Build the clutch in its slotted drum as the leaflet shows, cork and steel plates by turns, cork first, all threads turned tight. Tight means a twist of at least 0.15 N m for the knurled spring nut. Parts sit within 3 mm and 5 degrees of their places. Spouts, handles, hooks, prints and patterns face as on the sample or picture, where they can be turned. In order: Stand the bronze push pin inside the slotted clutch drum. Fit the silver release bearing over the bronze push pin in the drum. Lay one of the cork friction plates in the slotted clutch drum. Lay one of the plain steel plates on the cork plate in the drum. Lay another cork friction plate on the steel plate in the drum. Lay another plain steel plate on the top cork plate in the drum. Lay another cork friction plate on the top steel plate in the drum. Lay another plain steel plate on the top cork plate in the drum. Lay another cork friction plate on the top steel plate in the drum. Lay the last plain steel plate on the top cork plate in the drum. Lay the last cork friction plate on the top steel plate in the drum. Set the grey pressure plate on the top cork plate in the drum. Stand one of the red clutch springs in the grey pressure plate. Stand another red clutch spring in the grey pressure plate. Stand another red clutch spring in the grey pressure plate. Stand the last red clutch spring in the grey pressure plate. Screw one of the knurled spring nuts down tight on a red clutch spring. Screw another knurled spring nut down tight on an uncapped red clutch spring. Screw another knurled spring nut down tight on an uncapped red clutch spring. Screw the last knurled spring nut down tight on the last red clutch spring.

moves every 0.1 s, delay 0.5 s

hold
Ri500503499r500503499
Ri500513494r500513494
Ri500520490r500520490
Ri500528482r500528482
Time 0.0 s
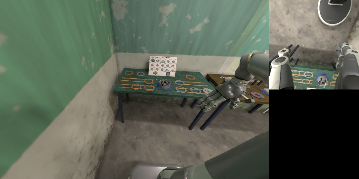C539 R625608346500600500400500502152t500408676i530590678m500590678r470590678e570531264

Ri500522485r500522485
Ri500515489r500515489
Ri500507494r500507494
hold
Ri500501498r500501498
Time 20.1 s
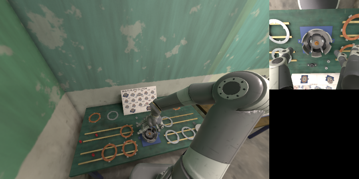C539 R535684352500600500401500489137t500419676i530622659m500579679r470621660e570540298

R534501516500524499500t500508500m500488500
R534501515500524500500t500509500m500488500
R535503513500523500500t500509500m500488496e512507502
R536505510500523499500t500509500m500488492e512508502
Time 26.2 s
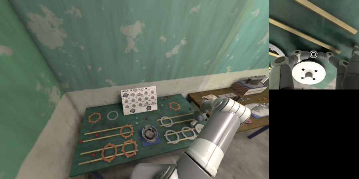C539 R649714382500600500582500557021t500475657i530621660m500520660r470621660e605585318

R490489498500501501500i500492505r500494504
R480487496500502500500t500504499i500492505r500496502
R468485494500503500500i500493504m500496499r500496502
R456485493499504500500
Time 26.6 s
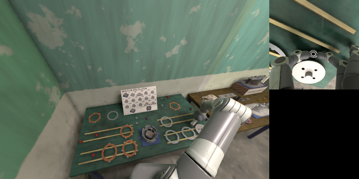C539 R649713382501600501582499557019t500476658i530613666m500518659r470613666e605583317

R449485492499505500500m500495498r500496502
R448485491500505501500r500496502
R447485491500505501500
R447485491499505501500
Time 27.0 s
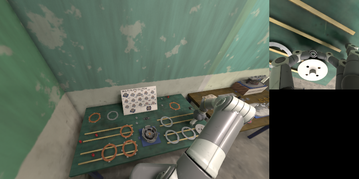C539 R644709381500600501583499556019t500476658i530605671m500518660r470607671e602578315

R447485491499505501500e473475494
R448485491499505500500e474477493
R448486491500505500500e472479493
R447488490500504501500
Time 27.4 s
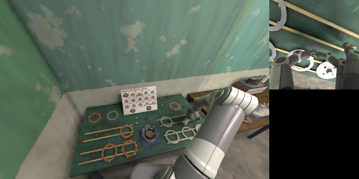C539 R624702377500600501587499550019t500476658i530601674m500518660r470602673e592564314

R447489488499504501500
R448489487499505501500
R448491485500505501500
R448493483500505500500
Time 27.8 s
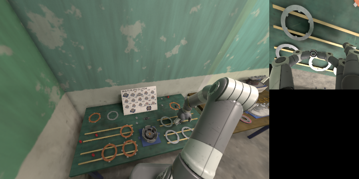C539 R600696373501600500590499543019t500476658i530601674m500518660r470600674e579552311

R448494482499505500500
R448496481499505501500
R450497481500505501500
R453498480500505501500
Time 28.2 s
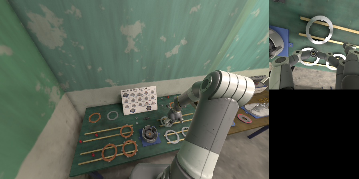C539 R577691368500600500593499536019t500476658i530601674m500518660r470600674e565544308

R458499481499504501500
R466500484499503500500
R476501489500502500500e493497496
R485500493500501501500e498498498
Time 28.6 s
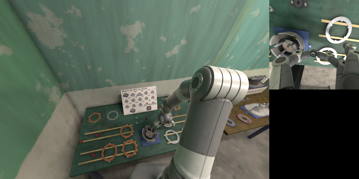C539 R554688360501600500596499529019t500476658i530601674m500518660r470600674e553538303

R493500496e499499499
R497500499
hold
hold
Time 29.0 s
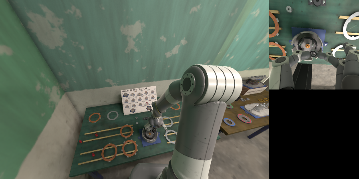C539 R536688352501600500597499522019t500476658i530601674m500518660r470600674e543535300

hold
hold
hold
hold
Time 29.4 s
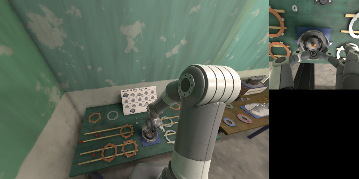C539 R531688350500600500598500522019t500476658i530601674m500518660r470600674e542535299

R500505500500500501500
R500510500500500503500
R500516500499500505500
R500520500499500506500
R500523500499500506500
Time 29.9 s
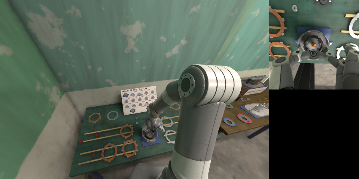C539 R532688350500600500598500522019t500476658i530601674m500518660r470600674e542535299

R499522500499500504500
R500515500500500501500
R500506500501500498500
R499502500501500497500
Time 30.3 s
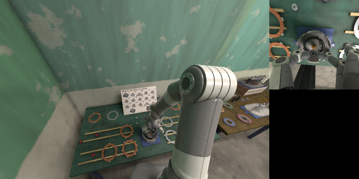C539 R531693350495600499597505522019t500476658i530601674m500518660r470600674e545537303

hold
R500501500500500499500
R501501499500500499500
R500501499501500499500
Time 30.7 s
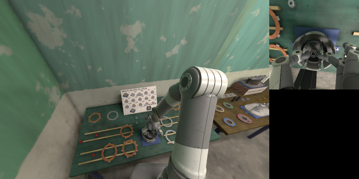C539 R531701350491600498597509522019t500476658i530601674m500518660r470600674e549542312

hold
R500500500500501499500
hold
hold
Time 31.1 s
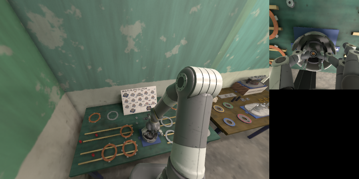C539 R531702350493600498597507522019t500476658i530601674m500518660r470600674e547542312

Rt500504497m500496499
Rt500503498m500497499
Rt500501500m500499500
Rt500499500m500501500
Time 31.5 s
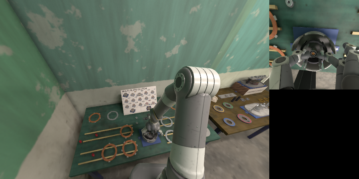C539 R531702350495600499598505521019t500476658i530601674m500518660r470600674e545542312

Rt500497500m500502500
Rt500496500m500504500
Rt500495500m500505500
Rt500497500i500512493m500507500r500512493
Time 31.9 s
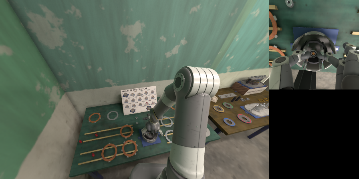C539 R531702350495600499598505521019t500476658i530601674m500518660r470600674e545542312

Ri500516490m500507500r500516490
Rt500500499i500516489r500518488
Ri500513490m500505501r500514490
R500499500i500509492r500509493
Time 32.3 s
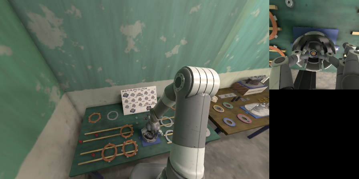C539 R531702350495600499598505521023t500474658i530601674m500520660r470600674e545542312

R500492500i500507495r500505495
R500482500r500502498
R500471500500500498500m500498500r500502498
R500466499501499496500m500497500
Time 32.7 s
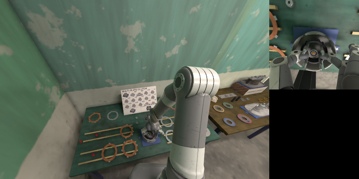C539 R531702350495600499598505521031t500472658i530616664m500526659r470617664e545542312

R499472500501499496500
R499482500500500497500
R500492501
hold
